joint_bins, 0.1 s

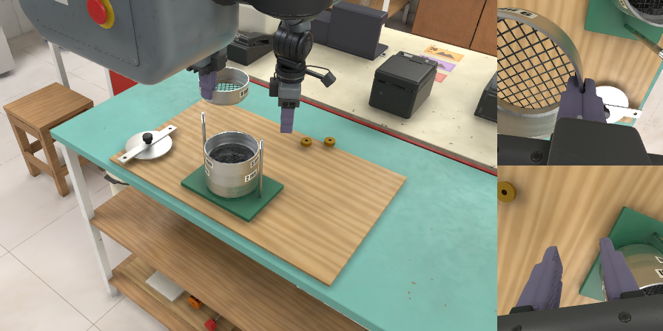R joints 89 12 -126 104 -55 -9 56, 369 -58 160, 0 0 -100, -84 -55 0, 41. L joints 82 32 -113 124 -71 -21 90, 305 136 202, 0 0 -100, -100 -1 0, 4. Torso joints 646. Base. Camera -421 -533 791, 61 46 -64, 61 -80 1

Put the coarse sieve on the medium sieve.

122 129 130 111 127 131 103 110 136 112 124 134 130 132 148 1 128 128 128 128
